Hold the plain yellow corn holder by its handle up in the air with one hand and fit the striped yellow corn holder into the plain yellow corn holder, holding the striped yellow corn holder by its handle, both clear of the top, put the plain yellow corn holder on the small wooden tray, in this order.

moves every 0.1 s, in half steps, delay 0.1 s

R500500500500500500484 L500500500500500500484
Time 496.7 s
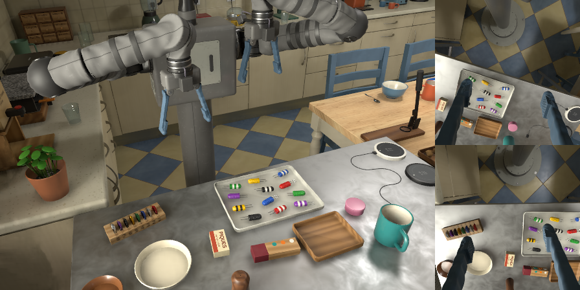C534 R473619450500600500589500546124e393574439 L531601495500600500588500547124e606569515

R500502500504510502500 L500506496498492499500
R499504497507524503467 L498514488494482498467
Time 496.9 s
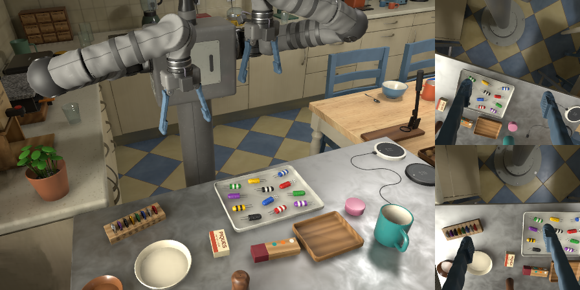C534 R473619450500600500589500546124e393574439 L531601495500600500588500547123e606569515

R500508494511536505500 L495534476491468494500
R501514487515544506460 L492558460490458494483
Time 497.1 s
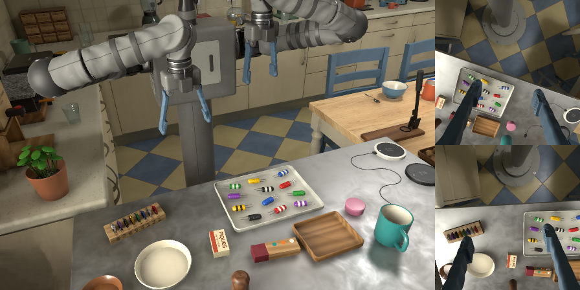C534 R473619450499600502592500540124e393574439 L531603494500600499586500551091e606569515

R499522482516548504460 L489582446489452491500
R499530476517548505460 L488602433489450491483
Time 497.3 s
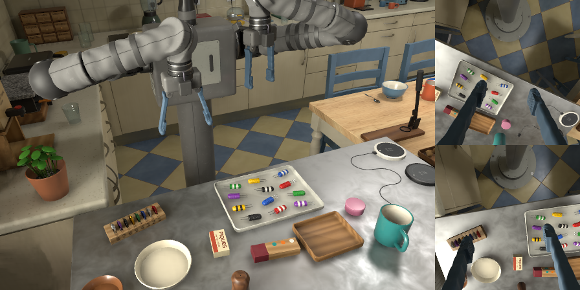C534 R473620449498600506596500529124e393575438 L531607491503600496580500561075e605570513

R499536470516548502460 L484614427489450489500e472562446
R500540463517548500460 L484620422489450489482e467566443
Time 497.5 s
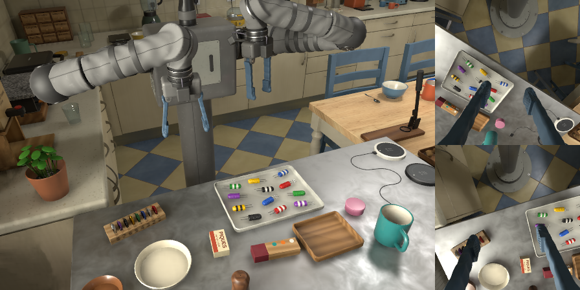C534 R473622447498599511599500516089e393577438 L530615486506600494571500571059e604574510

R501544461517550500460 L484624422490448487500e461568441
R499546459518550499460 L484624422490448487482e459554447
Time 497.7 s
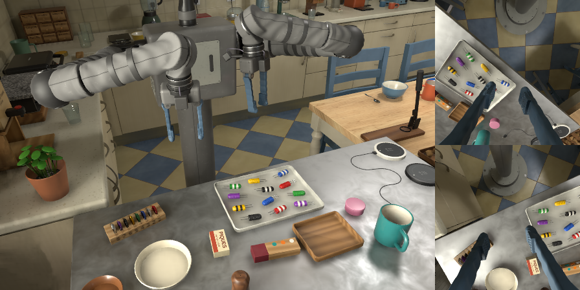C534 R473626444499599516600500503053e393581438 L529624480510599493560499580042e601579505

R501546460516550498500 L485626425490448487500e456548448
R501546460516548498500 L487626426491450485500e453538451
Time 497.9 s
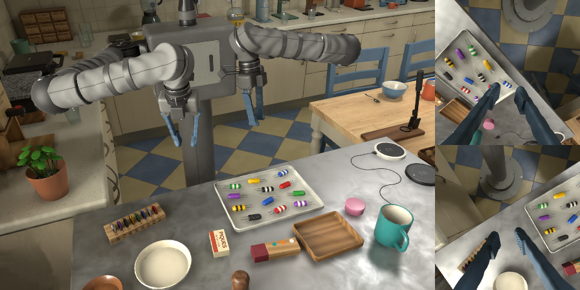C534 R473629441502598521599500490027e392585438 L527634474515599493548499588026e598584501

R503544460515548495500 L487628430491450485500e449540449
R502542462515548495500 L487630430493450484500e443538449
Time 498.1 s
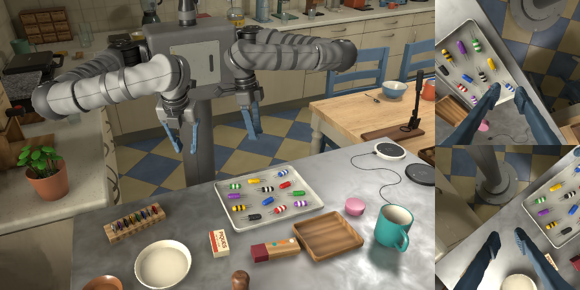C534 R473633438505597525597500477027e390589438 L526644468520598494536499593026e594587497

R503536467514550493500 L489626437493448484500e442540453
R502530473514550493500 L491618447495448485500e441542454
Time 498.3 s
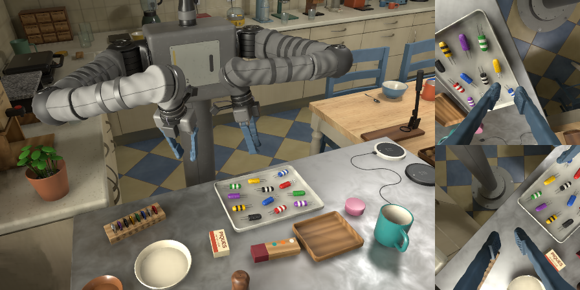C534 R473636435510596528594500465027e389593438 L525654463524597496523499597026e590590492

R502524479515550491500 L493598463495450485500e446532463
R502516484515548491500 L496574477496454488500e454522470
